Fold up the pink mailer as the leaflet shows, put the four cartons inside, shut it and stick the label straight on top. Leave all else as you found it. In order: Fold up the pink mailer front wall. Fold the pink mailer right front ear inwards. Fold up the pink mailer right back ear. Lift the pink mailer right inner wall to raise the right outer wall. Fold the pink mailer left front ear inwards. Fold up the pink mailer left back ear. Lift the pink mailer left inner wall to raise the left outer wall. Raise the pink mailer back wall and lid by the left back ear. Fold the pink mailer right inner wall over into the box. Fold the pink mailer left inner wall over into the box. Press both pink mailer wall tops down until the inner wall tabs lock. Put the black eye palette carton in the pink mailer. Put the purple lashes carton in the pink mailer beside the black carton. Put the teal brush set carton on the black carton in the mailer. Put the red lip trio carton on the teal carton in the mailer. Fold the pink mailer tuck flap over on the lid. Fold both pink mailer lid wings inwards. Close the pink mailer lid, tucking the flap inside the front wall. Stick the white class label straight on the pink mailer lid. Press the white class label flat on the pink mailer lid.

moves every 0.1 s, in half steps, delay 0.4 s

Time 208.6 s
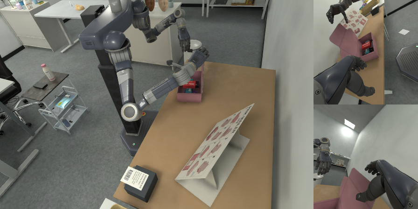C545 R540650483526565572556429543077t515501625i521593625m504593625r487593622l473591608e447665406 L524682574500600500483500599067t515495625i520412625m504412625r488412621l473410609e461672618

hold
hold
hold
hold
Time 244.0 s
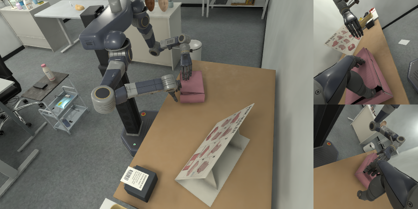C545 R502687451525597504494497600062t515508624i521586626m504585625r488586621l472588609e427624389 L521700515500599484507516599092t517499624i521394624m504390624r487394621l472396603e472687590

Lm502527503
hold
Lm502528503
Lm502529503
hold
Lm502530503
Lm502531503
Lm502531502
Lm502532502
hold
hold
Lm502532502
hold
Lm502533501
hold
hold
Lt497507499m502533501
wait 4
Lm502534500
hold
hold
Lm502532501
hold
R500500500 Lm502528502
Li498515503m502527503
Lm502526503
Lm501525504
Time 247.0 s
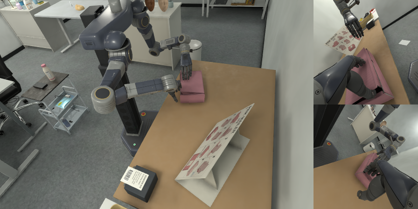C545 R502687451525597504494497600062t515508624i521586626m504585625r488586621l472588609e427624389 L521700515500599483506516598090t517501623i521395624m504397623r487394621l472396603e471687590

hold
L496528512536502503500t496502501i498518504m501528503r500504500l500503501
L496522512528502504500t497507499i498512503m501523505r500499500l500499500
L499516510520500505500i499512503m501522505
L499510508514498504500e520490513
L499504508510498501500m500520503
L499498508506500501500i501505501m499517501
L499494506502498502500i501503500m499514500
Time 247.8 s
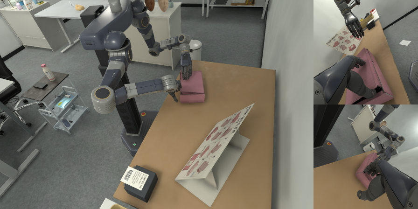C545 R502687451525597504494497600062t515508624i521586626m504585625r488586621l472588609e427624389 L521700515500598482506518598087t517500624i519399625m505397625r488396621l472398603e470688590

L499496504504498501500i501497499
Li501489497m499499499
L498500500i501489498m499493499
L498500500502500500500i501492498m499490499
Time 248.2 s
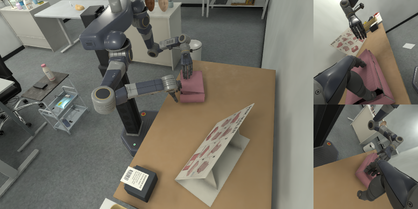C545 R502687451525597504494497600062t515508624i521586626m504585625r488586621l472588609e427624389 L522699516499597475504525597086t515507622i519407627m506405629r487393621l472396602e467689589

Lt501500500i500496499m500486498
Lm500487498
L498500502t501502501
Lt500504501m500496499
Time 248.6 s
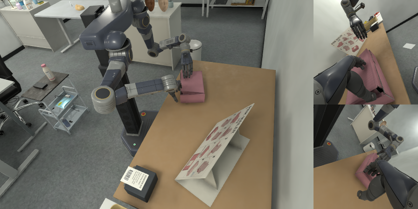C545 R502687451525597504494497600062t515508624i521586626m504585625r488586621l472588609e427624389 L522699516499597476503524597089t514508622i521398625m504410628r487393621l472396602e468688589

hold
hold
L497500506512502500500
L497502510526504500500
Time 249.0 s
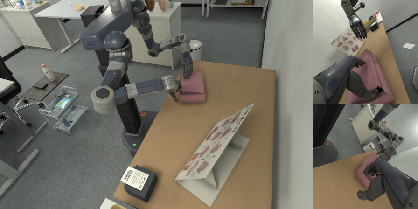C545 R502687451525597504494497600062t515508624i521586626m504585625r488586621l472588609e427624389 L522699516499597477503523597096t515509623i521396625m504395626r487393621l472396602e468688589

L499504508529504498500
L499506506525502497500
L497510504520502499500
L496514501516500500500
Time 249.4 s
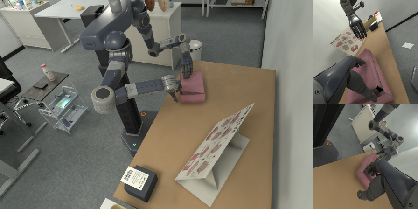C545 R502687451525597504494497600062t515508624i521586626m504585625r488586621l472588609e427624389 L522699516498598480503520598096t515512623i521395625m504394625r487393621l472396602e470688590

L496514501512500500500m500503501
L496512501510500499500
hold
L498504502m500504501
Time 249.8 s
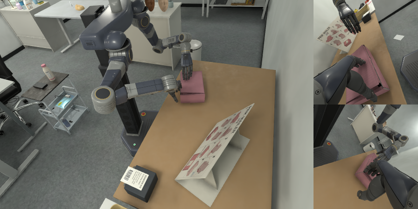C545 R502687451525597504494497600062t515508624i521586626m504585625r488586621l472588609e427624389 L522700518499600499506501600096t515512623i521395624m504392625r487393621l472396602e480684593

L498504502
Lm500504501
L497498504m501505501
L498474514
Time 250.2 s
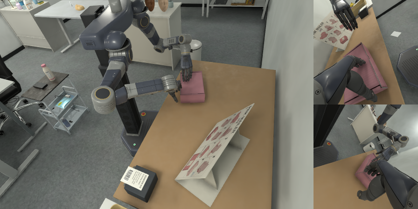C545 R502687451525597504494497600062t515508624i521586626m504585625r488586621l472588609e427624389 L521702518500600506506494600096t515512623i521395625m504392625r487393621l472396602e482683593

L500448528500498500500
L500448555500494500500m500499500
L499460581498492500500m500497500e473496531
L499468595498490500500e459500533
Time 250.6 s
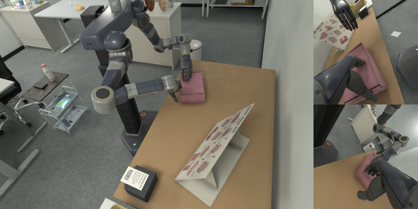C545 R502687451525597504494497600062t515508624i521586626m504585625r488586621l472588609e427624389 L521702518499600506506494600096t515512623i521395625m504395626r487393621l472396602e482683593

L498472599498490500500e457498532
L500474599498490500500e462484551
L502474599498490500500e463464574
L500476601498488502500e460452579
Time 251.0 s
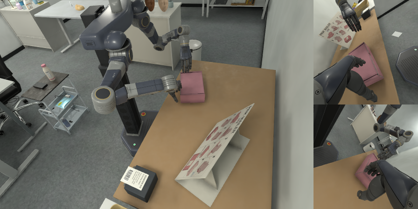C545 R502687451525597504494497600062t515508624i521586626m504585625r488586621l472588609e427624389 L521691532500600505501495600096t515512623i521395625m504394626r487393621l472396602e480681598

L500478601498488502500e455452572
L504482600496488499500e456460554
L509488592496488499500e461474533
L506494557498492500500
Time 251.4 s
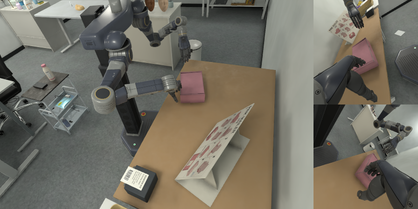C545 R502687451525597504494497600062t515508624i521586626m504585625r488586621l472588609e427624389 L522685554500600503493497600096t515512623i521395625m504394626r487393621l472396602e471678609

L501498518
hold
L498500498502500500500
B499500499
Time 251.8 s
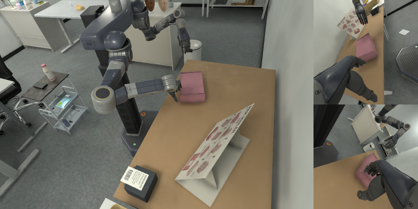C545 R502687451525597504494497600062t515508624i521586626m504585625r488586621l472588609e427624389 L523682574500600500483500599096t515512623i521395625m504394626r487393621l472396602e461670621

B496499492
B489498479
B481496464
L492496499 B473494451
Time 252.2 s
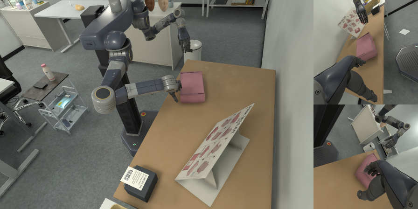C545 R502687451525597504494497600062t515508624i521586626m504585625r488586621l472588609e427624389 L523682575499600500483499599096t515512623i521395625m504394626r487393621l472396602e460669621

B467494441
B464494434
B463493430
B463493430
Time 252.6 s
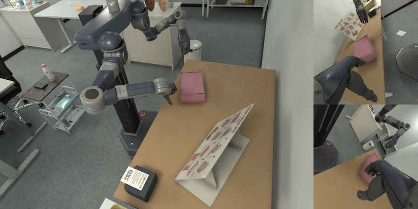C545 R491687445525597502503497600062t515508624i521586626m504585625r488586621l472588609e415624389 L522683567499600500491500600096t515512623i521395625m504394626r487393621l472396602e462669619

B464494434
B468495441
B474495450
B480496462
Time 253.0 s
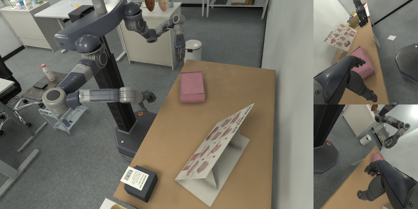C545 R457687434525597497523497597062t515508624i521586626m504585625r488586621l472588609e373624395 L512682547500600501512499599096t515512623i521395625m504394626r487393621l472396602e465669611

B488497477
hold
hold
hold
